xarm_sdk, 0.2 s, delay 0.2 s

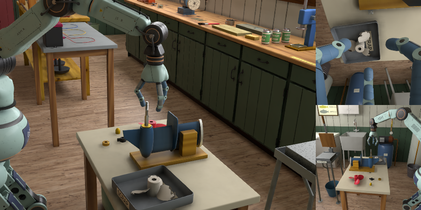R 536 -289 292, 1 -1 -100, 92 -40 1, 63, tips 0 -39 146, 34 20 146, -34 20 146. Base. Camera 217 -1551 796, 24 90 -36, 97 -24 3
arm.set_servo_cartesian([536.2, -289.5, 291.6, 179.3, 0.2, 66.4])
arm.set_gripper_position(379)
arm.move_thumb(0.0, -39.5, 146.3)
arm.move_index(34.4, 19.8, 146.4)
arm.move_middle(-34.4, 20.2, 146.2)
base.move(0.0, 0.0, 0.0)

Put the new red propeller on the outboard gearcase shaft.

arm.set_servo_cartesian([557.1, -191.5, 306.1, 179.5, 0.0, 66.4])
arm.move_thumb(0.0, -39.6, 146.3)
arm.move_index(34.8, 19.8, 146.4)
arm.move_middle(-34.7, 20.4, 146.3)
base.move(0.1, -0.1, 0.0)
